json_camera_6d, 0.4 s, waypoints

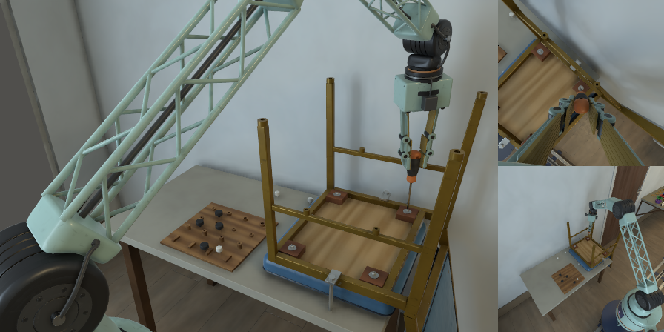R 469 -20 1144, 11 87 49, 99 -12 -2, 32. Base. Camera 803, -6 -89 -44
{"arm": {"position": [0.469, -0.020, 1.144], "rotation": [-0.039, -0.487, 0.873, 0.993, -0.117, -0.021], "gripper": 0.032}, "base": [0.000, 0.000, 0.000]}

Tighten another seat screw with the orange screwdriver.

{"arm": {"position": [0.473, -0.023, 1.145], "rotation": [-0.632, -0.315, 0.708, 0.764, -0.408, 0.500], "gripper": 0.000}, "base": [0.000, 0.000, 0.000]}
